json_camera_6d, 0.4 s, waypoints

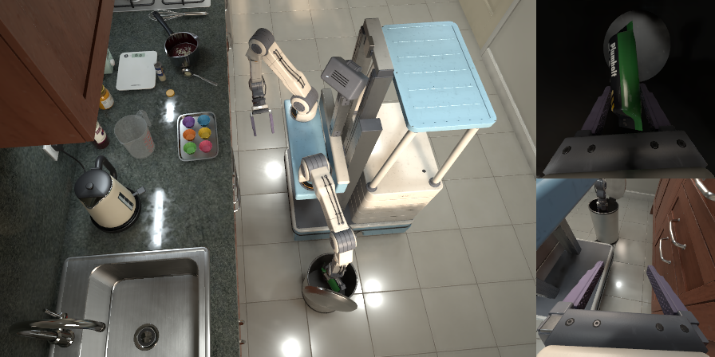R -21 -234 1932, 16 98 15, -98 17 -8, 80. L 317 501 1972, 2 34 94, -82 55 -18, 49. Camera 2225, 0 -45 -89
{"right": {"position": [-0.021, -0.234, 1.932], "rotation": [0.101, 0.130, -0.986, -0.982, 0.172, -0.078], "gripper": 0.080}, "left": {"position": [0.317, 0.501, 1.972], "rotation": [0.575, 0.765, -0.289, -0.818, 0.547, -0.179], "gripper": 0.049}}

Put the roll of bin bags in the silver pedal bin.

{"right": {"position": [-0.021, -0.234, 1.932], "rotation": [0.101, 0.130, -0.986, -0.982, 0.172, -0.078], "gripper": 0.080}, "left": {"position": [0.317, 0.539, 2.048], "rotation": [0.563, 0.773, -0.293, -0.826, 0.533, -0.184], "gripper": 0.040}}
